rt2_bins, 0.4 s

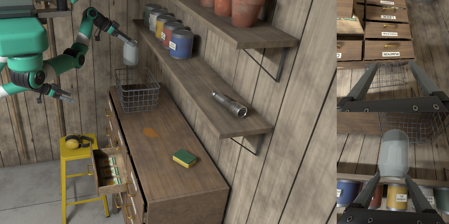R 546 59 680, 79 -20 -58, 25 97 0, 63. L 244 200 334, 84 0 -54, 0 100 0, 80. Base. Camera -126 -1421 1242, 46 72 -52, 86 -50 7

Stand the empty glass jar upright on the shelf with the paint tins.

0 132 73 182 128 128 100 66 128 128 128 128 128 128 0 128 128 128
